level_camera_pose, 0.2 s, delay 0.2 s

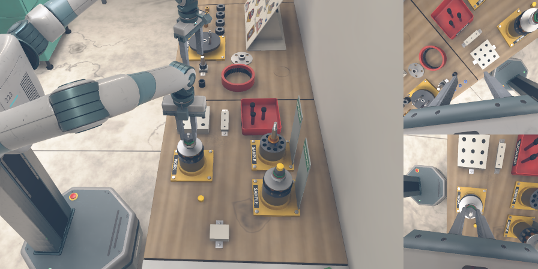R -104 920 792, 0 100 0, 99 0 -11, 29. L -87 843 1110, 0 100 0, -55 0 -83, 80. Base. Camera 1094, -5 76 65, 100 6 0
R474730448500600500599500489029 L478711528500600500445500417080 B500500500

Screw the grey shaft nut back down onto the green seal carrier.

R474730448501600500599499485000
